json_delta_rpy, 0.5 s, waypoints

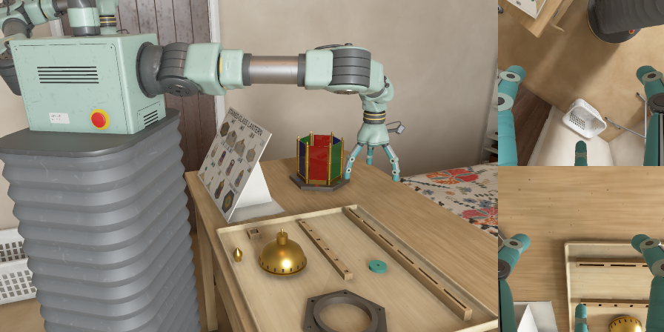R 329 -661 929, 3 0 -100, -100 -1 -3, 137, tips 0 -77 147, 66 38 147, -66 38 147. L 410 189 1204, 0 0 -100, -98 -22 0, 142, tips 0 82 147, 71 -41 147, -71 -41 147. Base. Camera -814 -596 1371, 90 24 -35, 24 -97 -4

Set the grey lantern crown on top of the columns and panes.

{"right": {"position": {"x": -176.6, "y": -92.1, "z": -45.7}, "rotation": {"roll": 0.2, "pitch": 1.1, "yaw": 0.0}, "thumb": {"thumb_x": 0.0, "thumb_y": 1.0, "thumb_z": -0.1}, "index": {"index_x": 0.3, "index_y": 0.3, "index_z": -0.1}, "middle": {"middle_x": -0.3, "middle_y": 0.3, "middle_z": -0.1}}, "left": {"position": {"x": -0.3, "y": 0.0, "z": 0.1}, "rotation": {"roll": -0.1, "pitch": 0.0, "yaw": 0.0}}, "base": {"forward": -0.1, "left": -0.1, "turn_left": 0.0}}
